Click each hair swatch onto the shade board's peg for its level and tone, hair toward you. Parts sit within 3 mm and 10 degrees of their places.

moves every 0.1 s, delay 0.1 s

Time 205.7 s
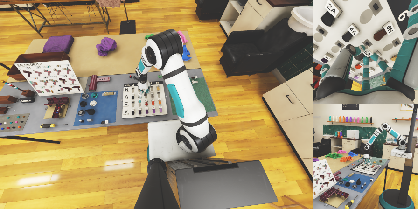C564 R473702384500600499600500502022t500484648i611464630m511520647r490517646l389464630e507558332

R501516500
R501513500
R502510499
R501506499
R501505499
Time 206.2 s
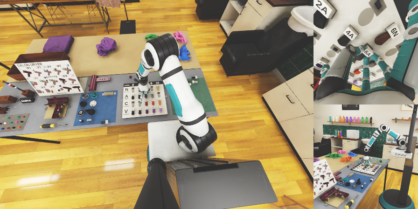C564 R473710384500600498600500502022t500484648i611464630m511520647r490517646l389464630e505563335

R501505499
R501506499
R501508500
R501512499
R501515499
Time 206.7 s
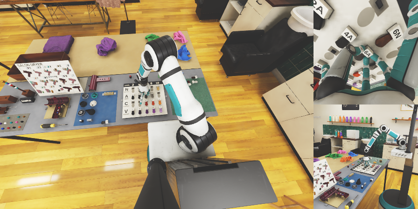C564 R473713384500600498600500502022t500484648i611464630m511519647r490516646l389464630e504566337

R501515499
R501513499
R501507499
R501501499
R501498499
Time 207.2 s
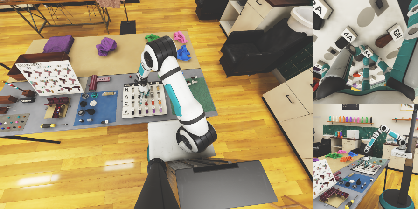C564 R473713385500600498600500502022t500485648i611464630m511520646r490517645l389464630e503566338

R501496499
hold
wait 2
Rt500495497m506508499r495507499
Rt500488498m505507499
Rt500488498m505508499r495507499
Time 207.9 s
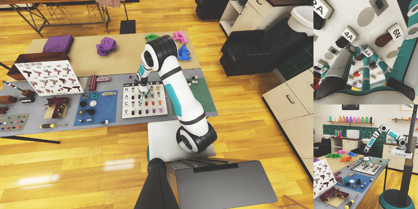C564 R473712384500600498600500501023t500484648i611464630m512520646r490517646l389464630e504565336

Rt500486497m504506500r494508500
R501499499t500490500m502500501r497503502
Rt500496501m500497501r498500502
Rt500500502m499496501
Rt500503501
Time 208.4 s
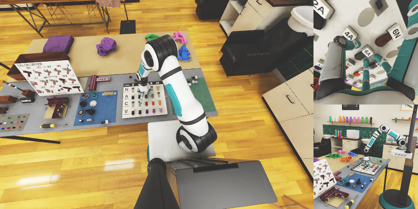C564 R473712384500600498600500502048t500467646i611464630m517526646r483525646l389464630e504565336

Rm500498500
Rr500499500
hold
hold
R501493499
R501487499
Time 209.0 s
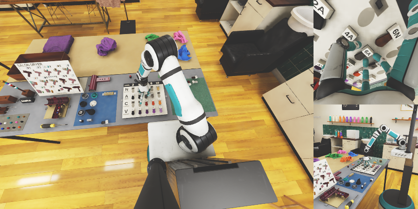C564 R473712384500600498600500502043t500470647i611464630m517524646r483523647l389464630e504565336

R497480496500497500500
R491477490500494500500
R480480481500487500500
R469486472500480500500
R461492464500474500500
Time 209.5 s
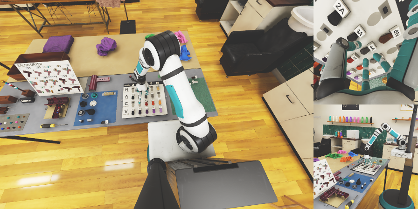C564 R468703380500600498599500512043t500470647i611464630m517523646r483523647l389464630e504558330

R456496461500471500500
R454499460500471500500
R454499460500471501500
R455499459500470501500
R455499459500470501500
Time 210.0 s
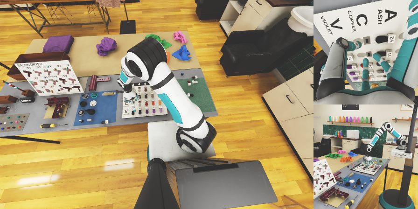C564 R445701360501600499580500560043t500470647i611464630m517523646r483523647l389464630e492558319

R454499459500471501500
R455499459500471501500
R455499460500470501500
R455499460500470501500
R455500460500471501500
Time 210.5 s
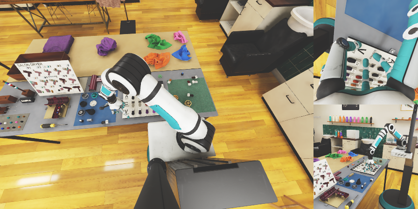C564 R420701338501600500535500594043t500470647i611464630m517523646r483523647l389464630e480562307

R456500461500472501500
R462501466500475501500
R470503473500481501500
R481505482499488501500
R490506490499493501500
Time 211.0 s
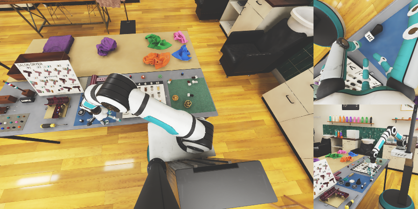C564 R398702319500600501488499599043t500470647i611464630m517523646r483523647l389464630e470570297

R497503496500497500500
R500500499500499500500
hold
hold
hold
